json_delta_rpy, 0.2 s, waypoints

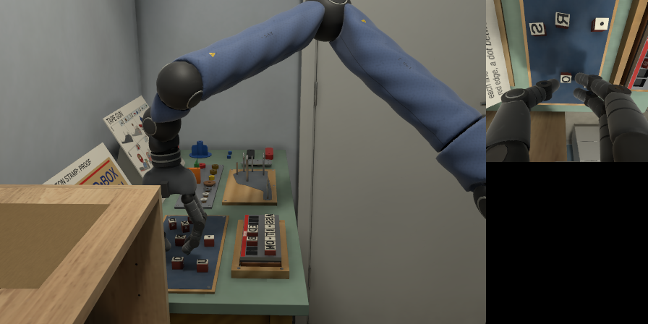R 709 -515 69, -5 2 -100, -92 38 6, 26, tips 0 -25 177, 15 24 178, -15 24 178. Base. Camera 875 383 523, -32 -90 -29, -94 34 -1

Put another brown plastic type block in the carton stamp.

{"arm": {"position": {"x": 0.7, "y": -0.6, "z": -2.5}, "rotation": {"roll": -0.1, "pitch": -0.3, "yaw": 0.0}, "thumb": {"thumb_x": 0.0, "thumb_y": -0.3, "thumb_z": 0.0}, "index": {"index_x": 0.0, "index_y": 0.1, "index_z": -0.1}, "middle": {"middle_x": 0.0, "middle_y": -0.6, "middle_z": -0.1}}, "base": {"forward": 0.1, "left": 0.0, "turn_left": 0.0}}
